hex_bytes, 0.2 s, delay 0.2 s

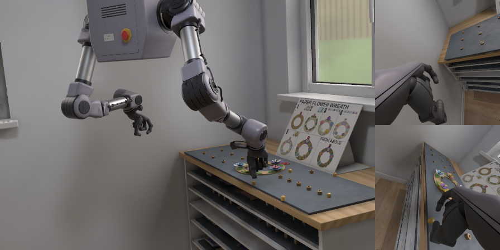R 218 481 1631, 0 100 0, 15 0 99, 12, tips 16 27 108, 23 66 110, 5 43 75, -11 40 67, -27 38 60. L -238 370 2083, 0 100 0, -49 0 -87, 23, tips 15 -20 108, 23 -73 109, 5 -43 74, -11 -40 66, -27 -37 59. Base. Camera 519, -1 16 99, 100 7 0

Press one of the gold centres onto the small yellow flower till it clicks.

80D808881800800800DF5800800800800800800800800800800800800800800800800800800800800800C1C800800800800800800800800800800800800800800800800800800
